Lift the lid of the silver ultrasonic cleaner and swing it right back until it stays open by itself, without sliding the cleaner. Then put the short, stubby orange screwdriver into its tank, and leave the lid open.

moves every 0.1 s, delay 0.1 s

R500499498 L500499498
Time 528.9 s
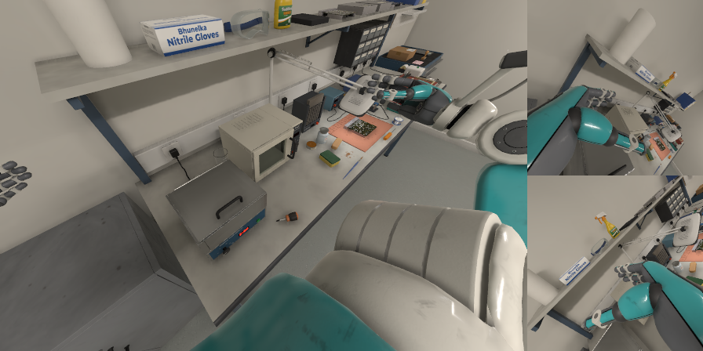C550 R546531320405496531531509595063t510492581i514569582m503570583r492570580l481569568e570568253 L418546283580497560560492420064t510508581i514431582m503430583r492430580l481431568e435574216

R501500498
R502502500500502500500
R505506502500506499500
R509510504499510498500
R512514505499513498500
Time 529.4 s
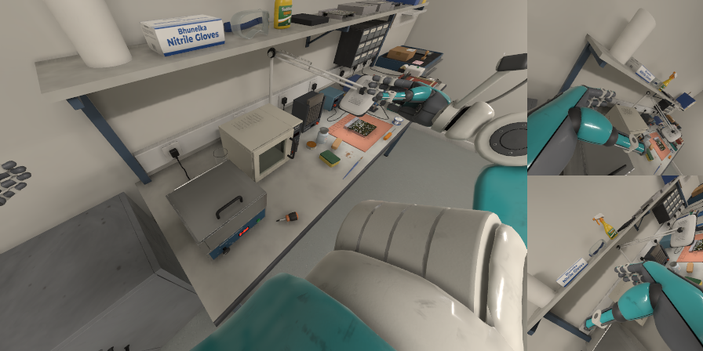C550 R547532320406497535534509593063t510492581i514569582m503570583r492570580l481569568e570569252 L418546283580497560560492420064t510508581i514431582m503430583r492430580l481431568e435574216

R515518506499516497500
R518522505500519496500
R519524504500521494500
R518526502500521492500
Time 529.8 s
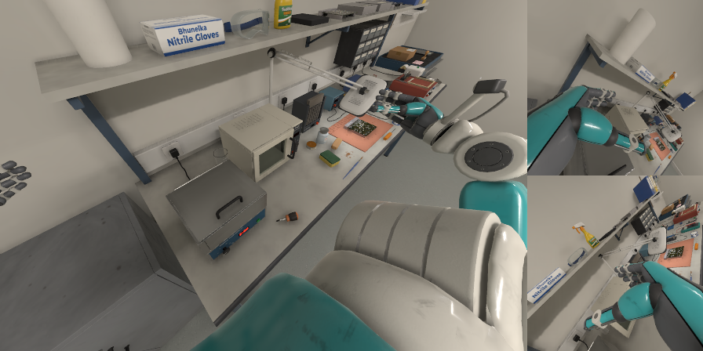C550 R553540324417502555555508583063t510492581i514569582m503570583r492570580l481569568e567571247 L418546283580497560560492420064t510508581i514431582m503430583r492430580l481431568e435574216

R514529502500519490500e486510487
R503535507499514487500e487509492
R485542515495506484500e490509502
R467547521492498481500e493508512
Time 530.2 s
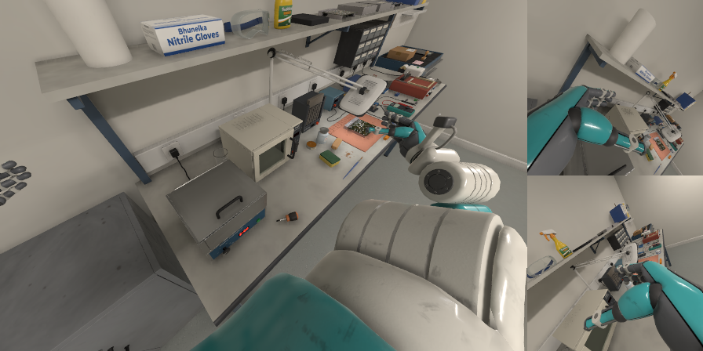C550 R559553327435513575576498565063t510492581i514569582m503570583r492570580l481569568e561576243 L418546283580497560560492420064t510508581i514431582m503430583r492430580l481431568e435574217

R454548521492492478500e496507517 L501500499
R446546516493488476500e496506518 L501500499
R442544509495486474500e496506518
R440540501498483472500e496505518
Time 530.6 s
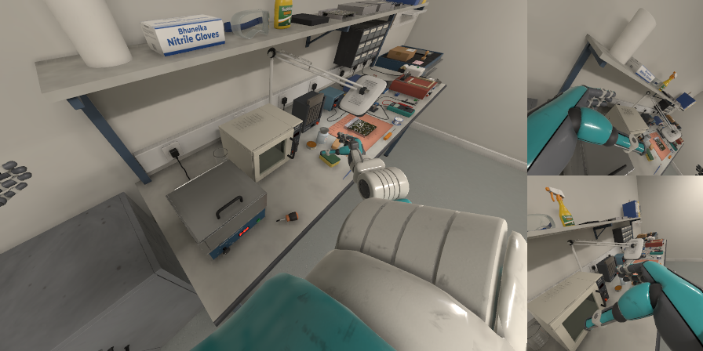C550 R544572335437536569569485571063t510492581i514569582m503570583r492570580l481569568e559579248 L418546283580497560560492420064t510508581i514431582m503430583r492430580l481431568e435574216

R439537493501481471500e497504517
R441534486504479472500e497502517
R444530480506478473500e497501516
R448527475508478474500e497501515
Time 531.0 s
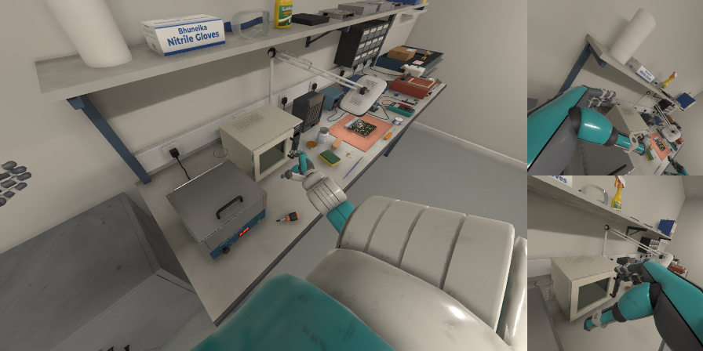C550 R515591334444565551533461586063t510492581i514569582m503570583r492570580l481569568e557581255 L418546283580497560560492420064t510508581i514431582m503430583r492430580l481431568e435574216

R454524472510478476500e498501514
R460521469511478478500e498500513
R466518468512478481500e499500511
R473516469511480484500e499500510
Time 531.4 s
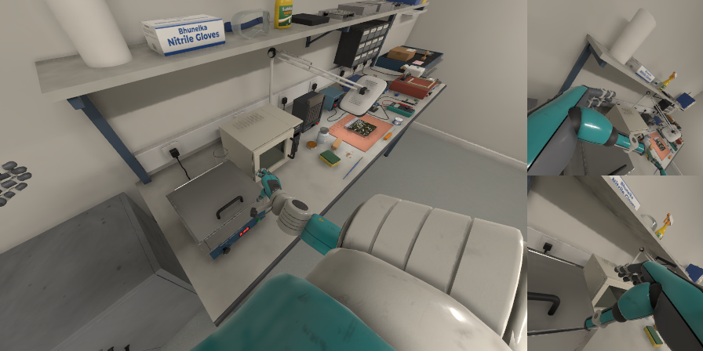C550 R495603323454577545488445583063t510492581i514569582m503570583r492570580l481569568e556581260 L418546283580497560560492420064t510508581i514431582m503430583r492430580l481431568e435574216

R479513471510482487500e499500508
R484510475509485489500e499499507
R488508480507488492500e499499506
R493506485505492495500e499500505
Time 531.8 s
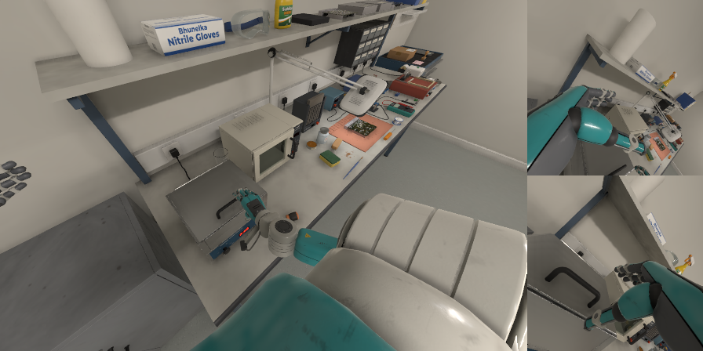C550 R485608311459579545456439566063t510492581i514569582m503570583r492570580l481569568e556581263 L418546283580497560560492420064t510508581i514431582m503430583r492430580l481431568e435574216

R497503490503495497500
R499501495
hold
hold
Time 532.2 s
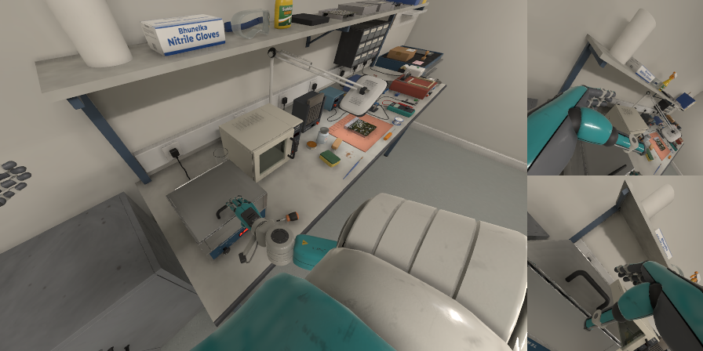C550 R482610306459579546447439559063t510492581i514569582m503570583r492570580l481569568e556581264 L418546283580497560560492420064t510508581i514431582m503430583r492430580l481431568e435574216

hold
hold
R502499499
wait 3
R501501499e497504495 L501501499e497500497
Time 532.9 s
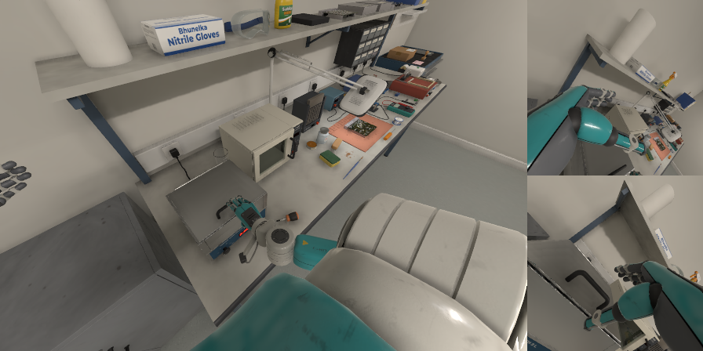C550 R483610307459579546447439559063t510492581i514569582m503570583r492570580l481569568e556581264 L418546283580497560560492420064t510508581i514431582m503430583r492430580l481431568e435574216

R501508499e493514482 L501507499e492503490
R501516498e489524474 L501516498e489509486
R500521498e486529473 L500522498e490514486
R500523498e486528478 L500523498e492515489
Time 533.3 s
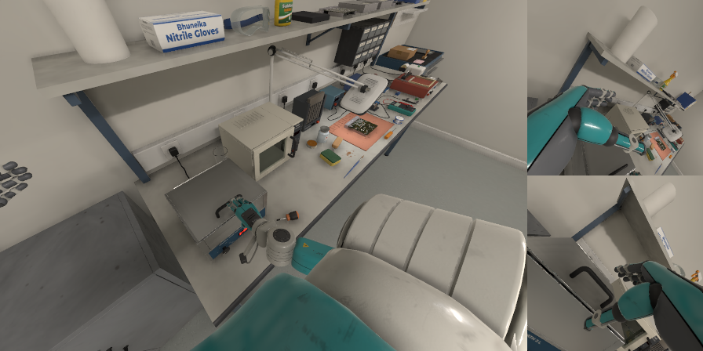C550 R483611306459579546447439559063t510492581i514569582m503570583r492570580l481569568e554583256 L418546283580497560560492420064t510508581i514431582m503430583r492430580l481431568e433572212

R501521499e489525485 L501520499e493514492
R501514500e493520491 L502513500e493510494
Re494510494 L502505500e495503496
Le498499498
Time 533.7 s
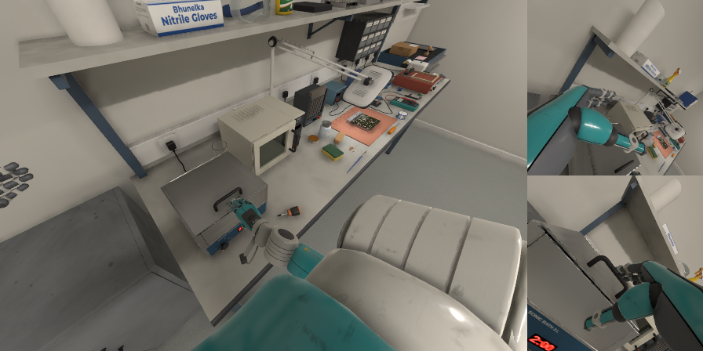C550 R483610306459579546447439559063t510492581i514569582m503570583r492570580l481569568e550585249 L419546283580497560560492420064t510508581i514431582m503430583r492430580l481431568e430570208

hold
hold
hold
R499504503
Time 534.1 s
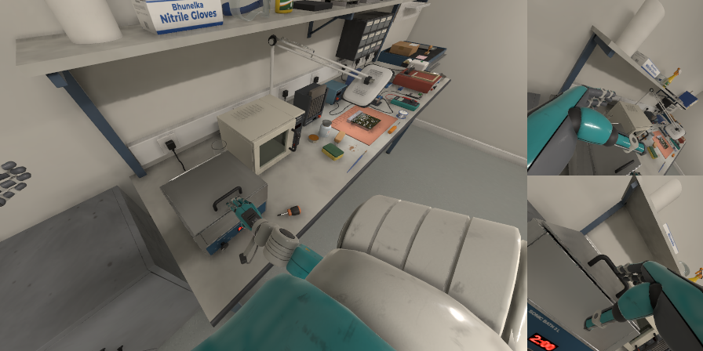C550 R483610306459579546447439559063t510492581i514569582m503570583r492570580l481569568e549585248 L419546283580497560560492420064t510508581i514431582m503430583r492430580l481431568e429569207

R496508506500499500500
R494512508
R493513509500499501500
R493511508
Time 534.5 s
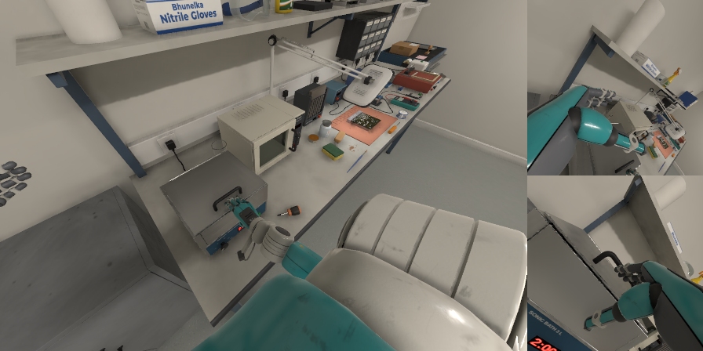C550 R480614309459579545447439558063t510492581i514569582m503570583r492570580l481569568e546586250 L419546283580497560560492420064t510508581i514431582m503430583r492430580l481431568e429569207

R495509506
R498505503
hold
hold
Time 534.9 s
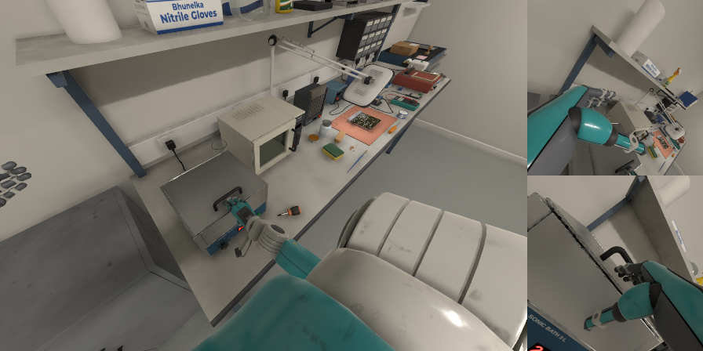C550 R478617311458579545447438558063t510492581i514569582m503570583r492570580l481569568e542588252 L419546283580497560560492420064t510508581i514431582m503430583r492430580l481431568e429569207

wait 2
R499494501500500499500t500512501i500488501m500488500r500488500l500491504
R497488503
R496480505t500512500i500488500m500489500r500489500l500491504
R495473507t500509499i500491499m500490499r500489500l500491501
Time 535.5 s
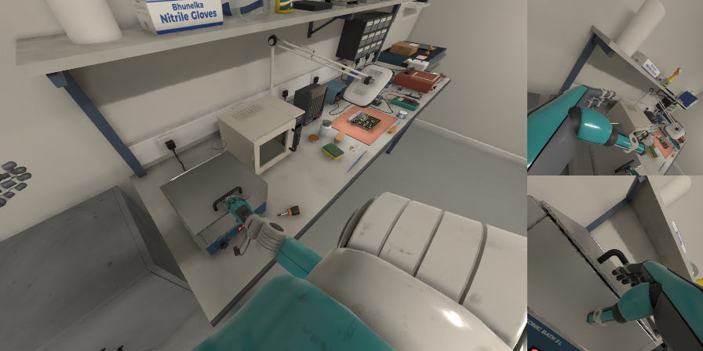C550 R478615312459579545446439558048t510501583i514560583m503559583r492561581l481562571e543587254 L419546283580497560560492420064t510508581i514431582m503430583r492430580l481431568e429569207

R492468510t500510500i500491500m500495500r500495500
R490466512t500507500i500495500m500497500r500495500
R488466514t500505500m500501501r500498500l500496500
R486467517t501518495i500491498m500498499
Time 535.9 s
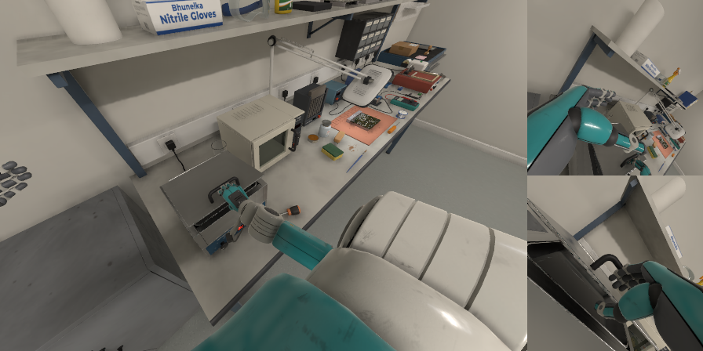C550 R474602316458579545447438558026t510512582i514550583m503546582r492550580l481553572e544586264 L418546283580497560560492420064t510508581i514431582m503430583r492430580l481431568e428569208

R483468519t500501500i500499500m500504501
R482470519
R482473520m500507502
R482474521i500501500m500506501
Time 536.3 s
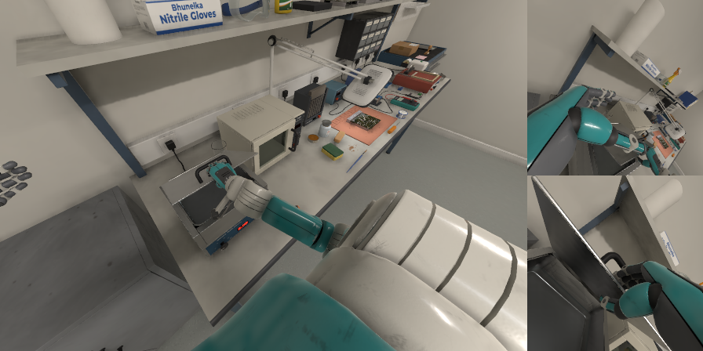C550 R467589323458579545447438558019t510518581i514547583m503546582r492549580l482550572e540584276 L418546283580497560560492420064t510508581i514431582m503430583r492430580l481431568e429569208

R482475520499500499500
R482475520499500499500t500499500
R482476519499500499500
R482477520499500499500
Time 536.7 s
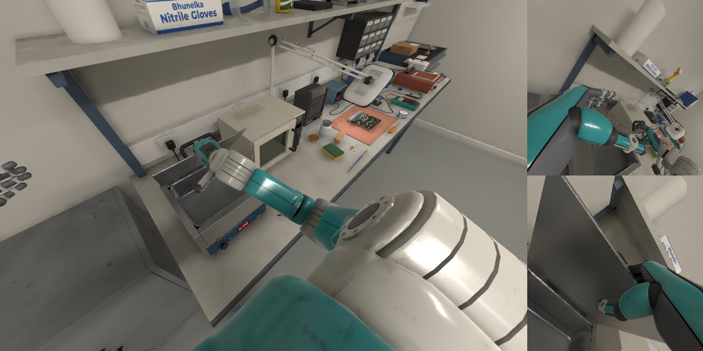C550 R460579332459580545446440559025t510514582i514548583m503550583r492549580l482550572e531580286 L419546283580497560560492420064t510508581i514431582m503430583r492430580l481431568e429569207

R480477522
R478478524499500500500m499501501
R479481523
R480485521
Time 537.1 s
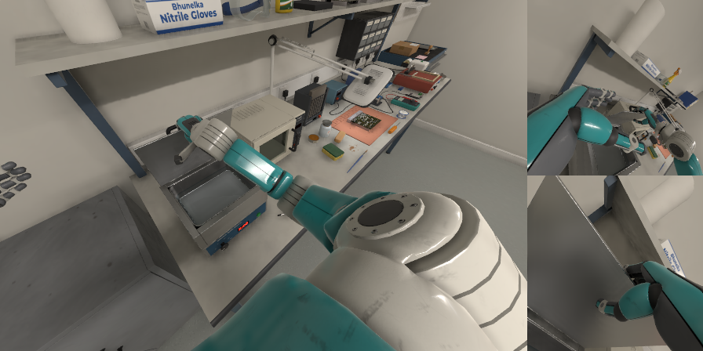C550 R451569342460581543445441560025t510514582i514548583m503550583r492549580l482550572e519573294 L419546282580497560560492420064t510508581i514431582m503430583r492430580l481431568e429569207

R482489520501500501500m500501500
R483491519502500501500m501500500
R485493517502500501500m501499499
R486495515502500502500
